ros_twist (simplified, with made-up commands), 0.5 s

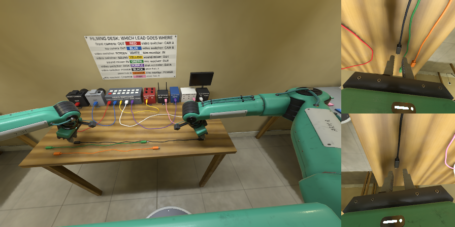R 500 -200 54, 9 -42 -91, 97 23 -1, 25. L 524 489 52, 3 43 -90, -100 6 0, 20. Base. Head -4 43. Camera 137 -5 562, 73 -5 -68, -7 -100 0

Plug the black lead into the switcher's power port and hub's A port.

right_twist: {linear: {x: 0.000, y: 0.000, z: -0.065}, angular: {x: 0.01, y: -0.01, z: -0.12}}
right_gripper: {position: 0.025}
left_twist: {linear: {x: 0.003, y: -0.003, z: -0.060}, angular: {x: 0.00, y: 0.01, z: 0.03}}
left_gripper: {position: 0.020}
cmd_vel: {linear: {x: 0.000, y: 0.000}, angular: {z: 0.000}}
head: {pan: 0.00, tilt: 0.00}
